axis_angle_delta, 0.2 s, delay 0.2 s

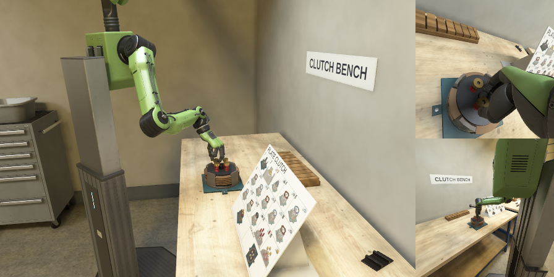R 271 -383 112, 0 10 -99, 13 -99 -10, 16, tips 14 33 123, 23 65 125, 5 63 125, -10 43 56. Base. Camera -658 -1279 646, 67 67 -32, 70 -71 -5

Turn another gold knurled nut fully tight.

position: -0.4 0.4 -0.1; rotation: 0.30 0.37 -0.88 1.1; gripper: 0.1; thumb: 0.9 3.0 -1.4; index: -0.3 -2.2 -0.9; middle: 0.0 -1.7 -0.7; ring: 0.0 0.0 0.0
base: 0.0 0.0 0.0
